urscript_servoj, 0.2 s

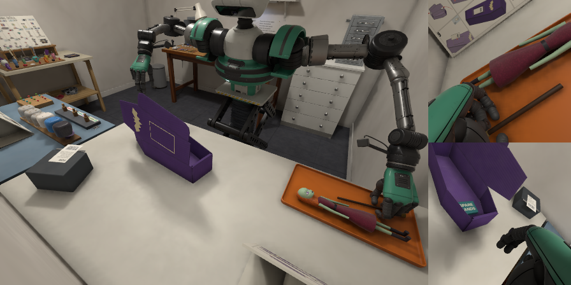R joints 78 107 -64 137 93 -51 7, 393 -299 941, 0 1 -100, 90 44 0, 80, tips 16 0 125, 24 94 125, 7 95 125, -10 40 66, -22 39 59. L joints 68 111 -93 92 113 -21 -16, 343 655 780, -1 0 -100, -96 -28 1, 10, tips 18 -29 106, 18 -65 107, 6 -44 74, -10 -40 66, -21 -39 60. Torso joints 197. Base. Camera 917 463 1272, -66 -47 -59, -60 80 3
servoj([1.3566, 1.8634, -1.1242, 2.3997, 1.6218, -0.8888, 0.1307]) # right
rq_move(43) # right
set_thumb([0.016, 0.000, 0.125]) # right
set_index([0.024, 0.094, 0.125]) # right
set_middle([0.007, 0.095, 0.125]) # right
set_ring([-0.010, 0.040, 0.066]) # right
set_little([-0.022, 0.039, 0.059]) # right
servoj([1.1842, 1.9354, -1.6177, 1.5997, 1.9770, -0.3650, -0.2766]) # left
rq_move(228) # left
set_thumb([0.018, -0.029, 0.106]) # left
set_index([0.018, -0.065, 0.107]) # left
set_middle([0.006, -0.044, 0.074]) # left
set_ring([-0.010, -0.040, 0.066]) # left
set_little([-0.021, -0.039, 0.060]) # left
set_torso([0.197])
set_base([0.000, 0.000, 0.0000])

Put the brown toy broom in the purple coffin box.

servoj([1.3567, 1.8624, -1.1234, 2.4000, 1.6209, -0.8898, 0.1321]) # right
set_thumb([0.015, 0.000, 0.125]) # right
set_middle([0.006, 0.094, 0.125]) # right
set_ring([-0.010, 0.040, 0.067]) # right
set_little([-0.021, 0.039, 0.060]) # right
servoj([1.1847, 1.9340, -1.6189, 1.5975, 1.9782, -0.3658, -0.2781]) # left
rq_move(246) # left
set_thumb([0.018, -0.034, 0.106]) # left
set_index([0.018, -0.060, 0.108]) # left
set_middle([0.006, -0.043, 0.075]) # left
set_base([0.000, 0.000, 0.0001])
